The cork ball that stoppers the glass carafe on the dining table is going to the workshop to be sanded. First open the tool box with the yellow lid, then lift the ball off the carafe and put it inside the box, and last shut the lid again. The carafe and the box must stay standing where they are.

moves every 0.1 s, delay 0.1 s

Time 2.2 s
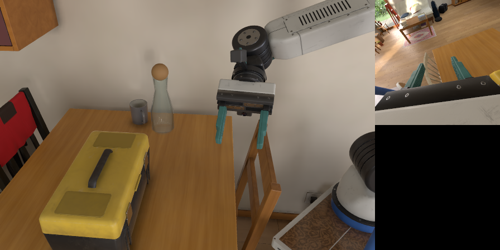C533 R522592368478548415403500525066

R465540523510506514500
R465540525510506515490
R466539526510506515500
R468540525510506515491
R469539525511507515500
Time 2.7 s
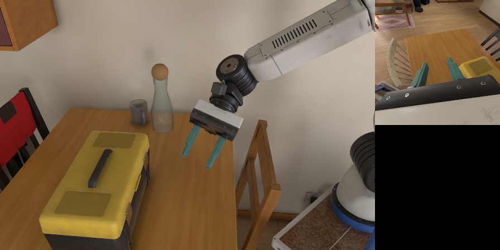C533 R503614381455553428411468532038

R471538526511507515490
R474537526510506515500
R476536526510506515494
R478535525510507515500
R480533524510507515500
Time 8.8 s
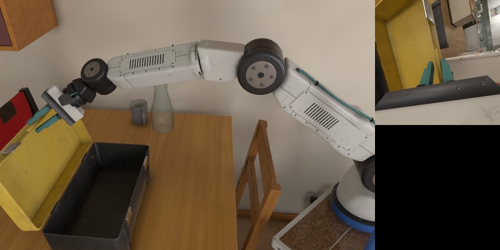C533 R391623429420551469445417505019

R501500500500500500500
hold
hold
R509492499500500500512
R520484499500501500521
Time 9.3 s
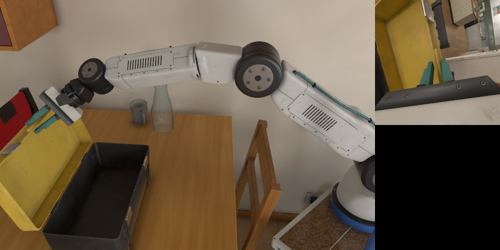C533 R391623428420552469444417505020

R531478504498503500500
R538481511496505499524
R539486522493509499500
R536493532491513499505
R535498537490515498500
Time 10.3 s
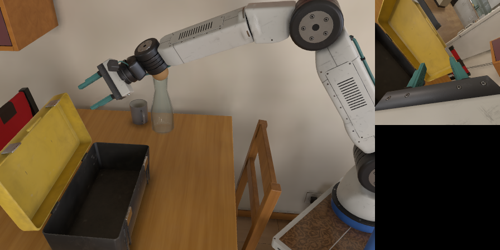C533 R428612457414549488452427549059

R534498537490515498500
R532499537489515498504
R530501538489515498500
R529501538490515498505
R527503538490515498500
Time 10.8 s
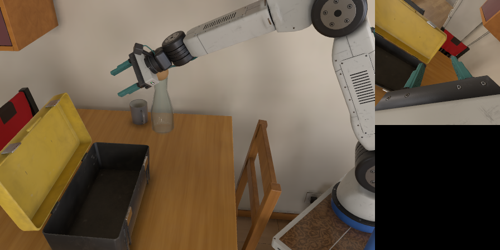C533 R445612478414551503468442575073

R526502538489515499504
R525504538489516499500
R523504538490516498505
R522505538490515498500
R521506538489515498504
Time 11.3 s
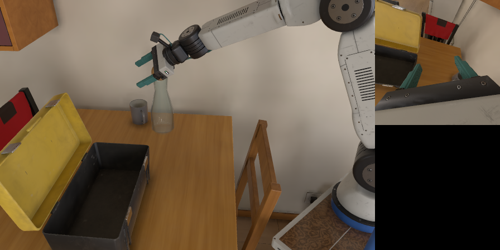C533 R457613497418555515489458590082

R519507538489515498500
R517508539490515499505
R517509539489515499500
R517508538489515498504
R517507538490516498500
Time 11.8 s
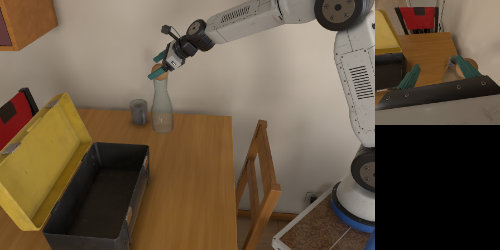C533 R467618519425562525514477596091

R517508538490516499505
R517509537489515499500
R516508535490514499500
R513506528492512499500
R510504520494508499500
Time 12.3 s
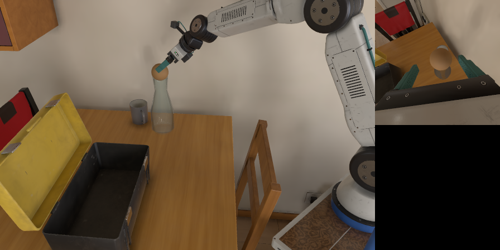C533 R477622541436570533543497590100

R505502510497504499500
R502501503499502500503
hold
hold
hold
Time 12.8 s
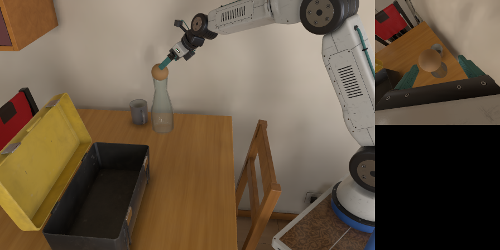C533 R479623545439572533548500588100

hold
hold
R492507493
R484514488
R481519493
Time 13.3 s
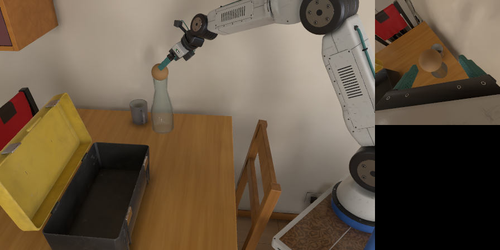C533 R477624544439572533548500588103

R483518500
R485518505
R487514506
R492509504
hold
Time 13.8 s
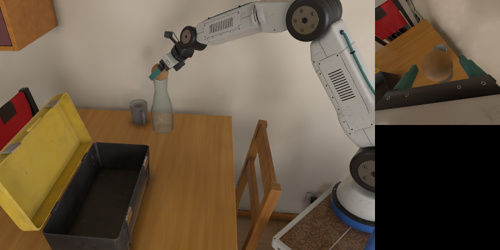C533 R468634543439572533548500588103

hold
R500500500501500500462
R500500500
hold
hold
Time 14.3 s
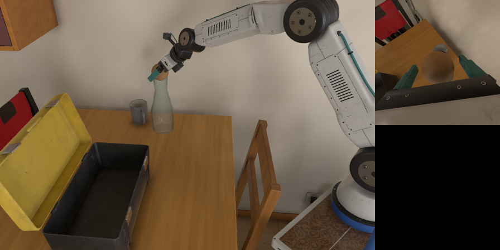C533 R468635544439572534548500588103

hold
hold
hold
R500500500499500500495
hold
hold
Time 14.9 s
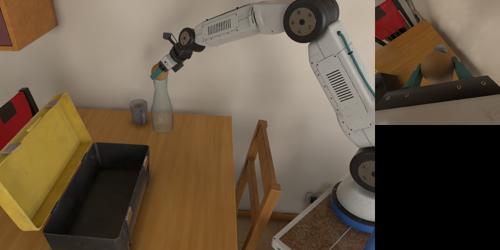C533 R468635544439572533548500588069

hold
R500486499500500500490
R499474497500499500500
R496471486500498499500
R491479474500496497500
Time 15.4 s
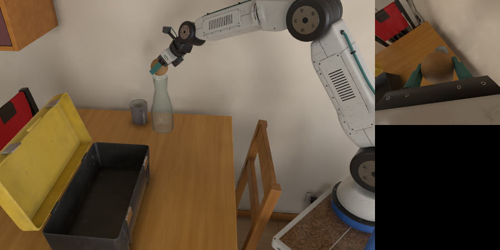C533 R467627541439572532547500588068

R486489461500494496500
R483502453499493496500
R481507449499493496500
R482508449499492496500
R482509449498492496500
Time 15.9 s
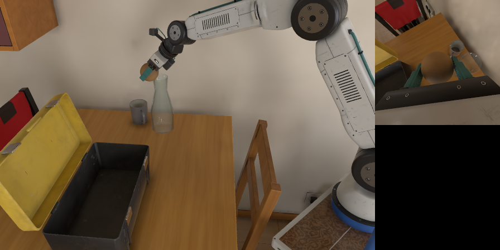C533 R458626516441577524535498594068

R482509449498492496500
R482510449499492495500
R482510449499493495500
R482512450499493496500
R482514450498493496500
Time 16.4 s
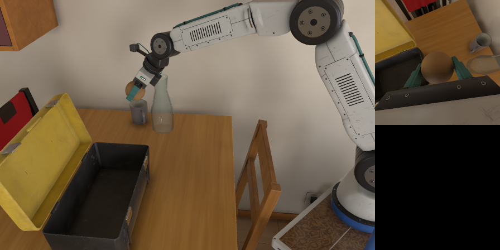C533 R450631490445582515523497597068

R483514450498492496500
R483515450499492496500
R483515451499493496500
R483516451499493496500
R483518452499493496500
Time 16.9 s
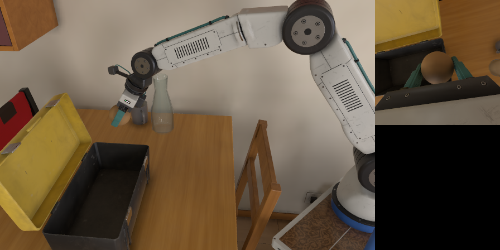C533 R440640460451587506507498600068

R483519452498493496500
R484519453498493496500
R485518456499493496500
R488515465499494497500
R492511475499496498500
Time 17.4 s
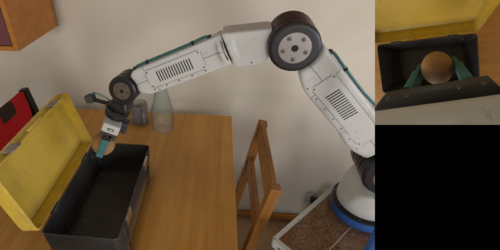C533 R432650437457590499495499600068

R496506487
hold
hold
R499515500
R499532500
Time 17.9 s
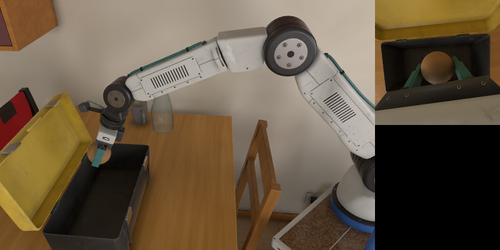C533 R431653432458591497493500600068

R499545500
R500548500
R499552500
R500550500
R500545500
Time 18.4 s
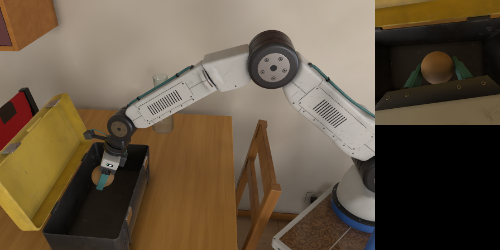C533 R430679432458591497493500600068

R500538500
R500530500
R501520500500500500525
R501510500
hold
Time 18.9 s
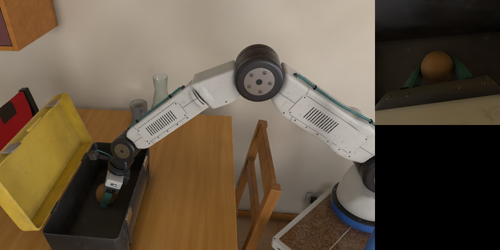C533 R430696432458591497493500600068

hold
hold
hold
hold
hold
R499488500503496502500
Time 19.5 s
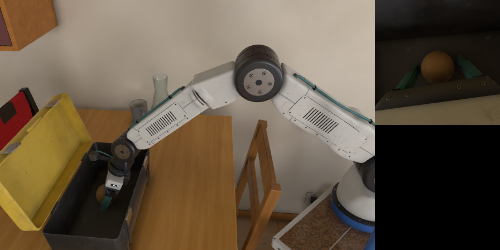C533 R430696432458591497493500600093

R499477500505492504497
R499469500506489506500
R499468500507488507500
R499463500508487507500
R498462500509487507484
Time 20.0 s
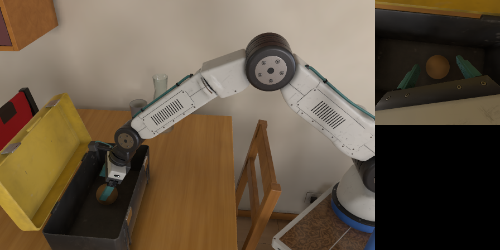C533 R430680432449586498474486595090

R497462500509487507500
R496463499509486507491
R495464499508486508500
R493465499508487508491
R491466498509486507500
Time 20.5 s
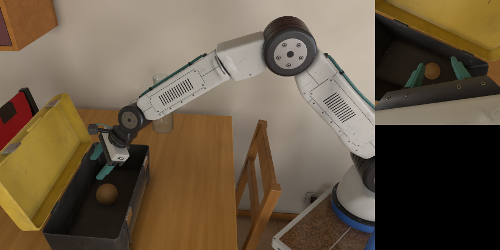C533 R427659432437578497454466582056

R491467497509486507490
R491467498508486508500
R490467498508486508491
R490467497509487508500
R490468497509487507491
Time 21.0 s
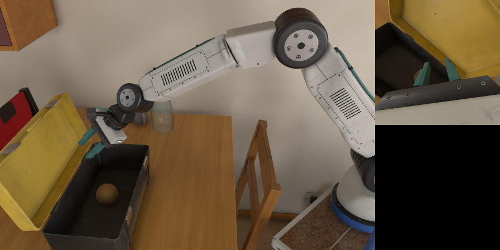C533 R422643431429569492442448563037

R490468497509486507500
R489469498508486508495
R487470497508486508500
R485473497509486508497
R483475497509486508500
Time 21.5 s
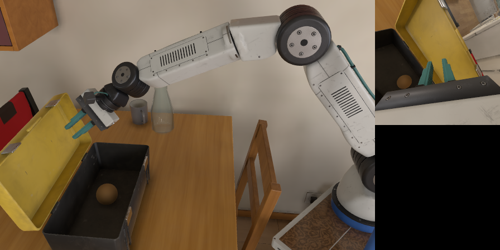C533 R415624429422560482438429534020

R481477498509486507500
R480480498508486507500
R480482499508487507500
R483486499506490506500
R488490499504493504500
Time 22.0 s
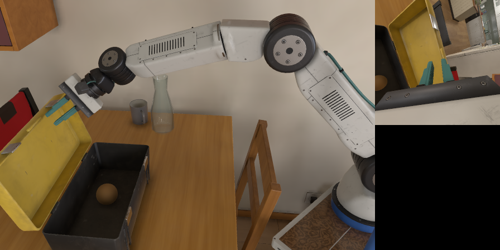C533 R405614427420553471443418508020

R494495500502496502500
R499498500501499501500
hold
R500500499
R498501500
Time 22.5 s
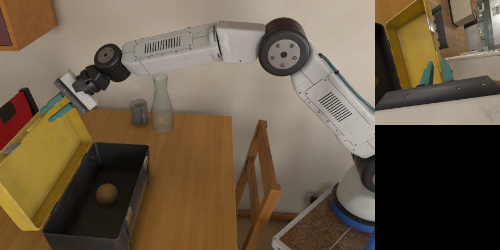C533 R403613427420552469444417504020

R491506501
R484513502
R480516502
R480514502
R483511502
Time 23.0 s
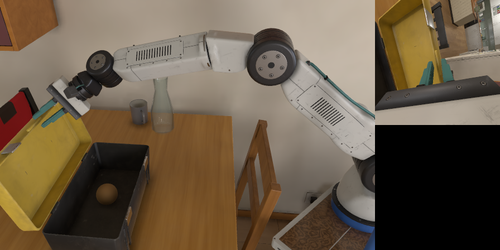C533 R395619428420552469444417505020

R489508501
R499505500
R509503499
R517498498499500499500
R522497498498499497500
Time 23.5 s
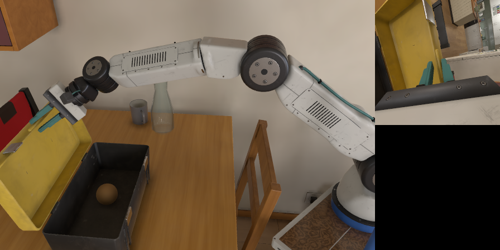C533 R396621428420552469444417505021

R528496497498498496500
R533497497498498496500
R536498496498498495500
R536500496498498495500
R536502496498498495500
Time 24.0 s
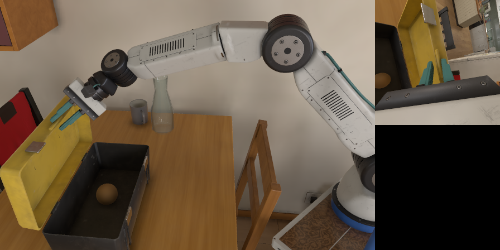C533 R411619427425556465438421506021

R535504497499498495500
R534507497500499499500
R532509497500500503500
R531511496500500506500
R529514496501499508500
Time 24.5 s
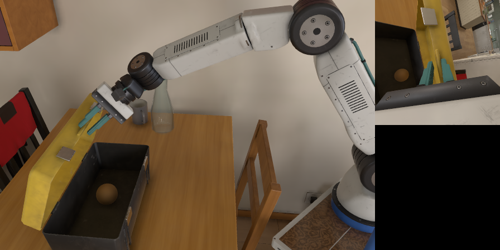C533 R432623425425555463439421506020

R528516496501499509500
R527518497501500510500
R526520497501500512500
R525522497502500513500
R523524498502501512500
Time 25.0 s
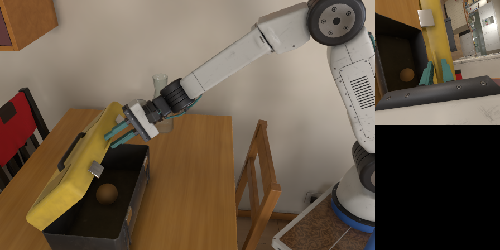C533 R447634423416539463457410504021

R521525498503502512500
R518526498503504511500
R515525498503506510500
R513525499503506509500
R512525500503506508500
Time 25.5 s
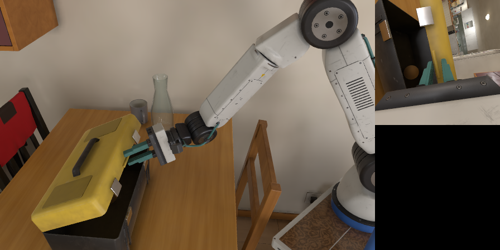C533 R456648423407523472476403502021

R510525499502505507500
R508524499501505505500
R506521499501504502500
R504518499501504501500
R503517499500503500500
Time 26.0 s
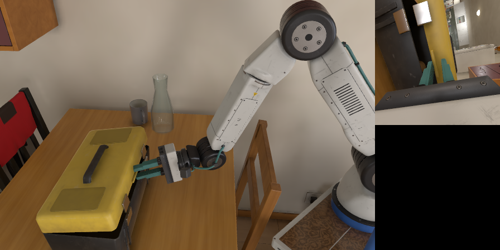C533 R461661422403516481483401501021

R503515499500502499500
R502514500500502498500
R502513500
R501512500
R501511500
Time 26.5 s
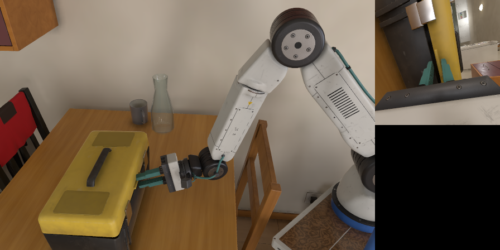C533 R462668422403518484481402502021

R500511500
R500512500
R500510500500500498500
hold
hold
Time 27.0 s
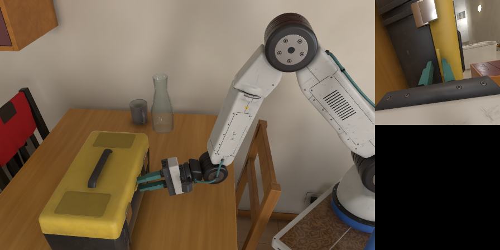C533 R462671422403516484483401501023

R500500500500500497503
R502494499500500497516
R513491498
R523488497499500498540
R527478497499499496533
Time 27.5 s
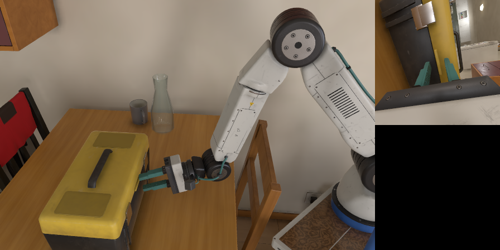C533 R467667422403519484480402502061

R526468497498497493535
R522462497498496491500
R518462497498497490515
R514469498498497492500
R510478499499498494500
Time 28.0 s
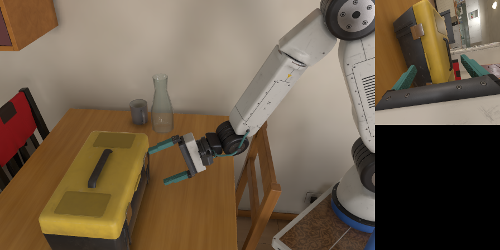C533 R478649420408533478466406503110

R504489499
R501496499
hold
hold
hold
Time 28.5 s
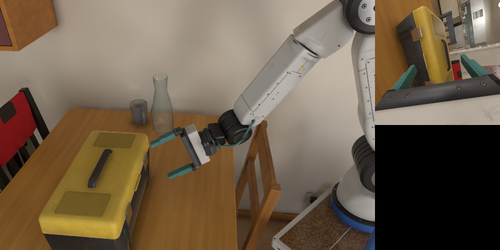C533 R480646420409535477463407503110

hold
hold
hold
hold
hold
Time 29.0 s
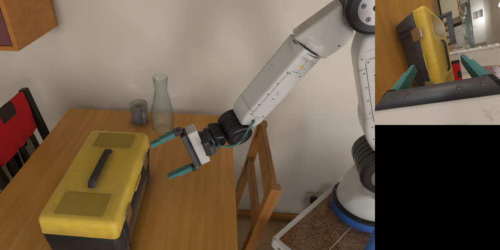C533 R480646420409535477463407503110

done
